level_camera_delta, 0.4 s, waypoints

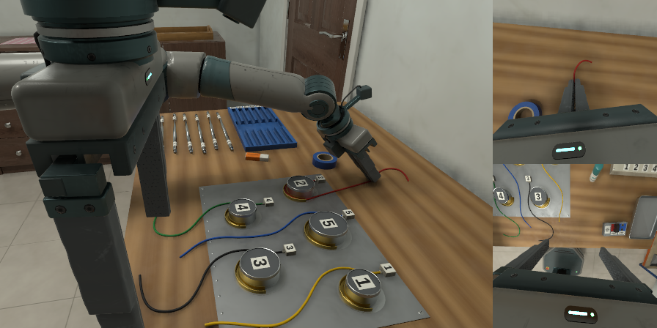R -86 208 204, 0 100 0, 7 0 -100, 128. L 301 410 663, 62 77 14, 37 -14 -92, 4. Camera 1228, 0 50 87, 100 -1 0

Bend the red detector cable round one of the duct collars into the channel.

R500500500 L501501501501500499517
